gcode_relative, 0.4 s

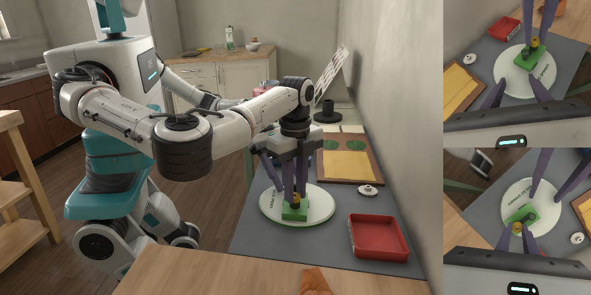R 495 -228 72, 0 0 -100, 88 47 0, 27. L 508 -111 31, 31 -62 -72, -90 -44 0, 64. Base. Camera 354 -838 497, -4 91 -42, 99 0 -10

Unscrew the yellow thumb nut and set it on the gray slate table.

T1 G91 G1 X0.0 Y0.0 Z2.3 A0.0 B0.0 C3.6 S0.0
T2 G91 G1 X0.0 Y0.0 Z0.0 A0.0 B0.0 C0.0 S64.4
